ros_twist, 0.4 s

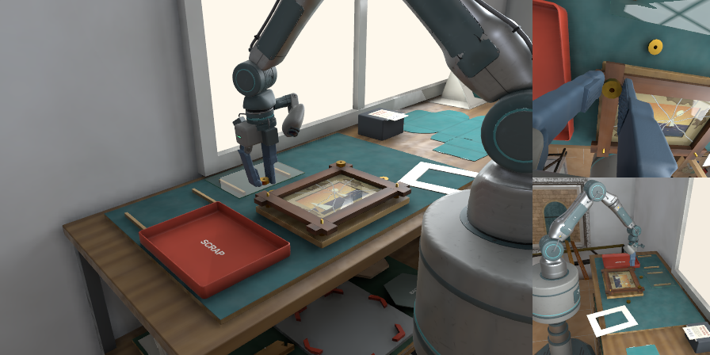R 515 231 100, 0 -7 -100, 8 -99 7, 24. Base. Camera -416 672 557, 83 -39 -40, -45 -89 -6

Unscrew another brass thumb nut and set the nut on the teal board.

twist: {linear: {x: 0.031, y: 0.021, z: 0.005}, angular: {x: 0.00, y: -0.02, z: -2.03}}
gripper: {position: 0.015}
cmd_vel: {linear: {x: 0.000, y: 0.000}, angular: {z: 0.000}}
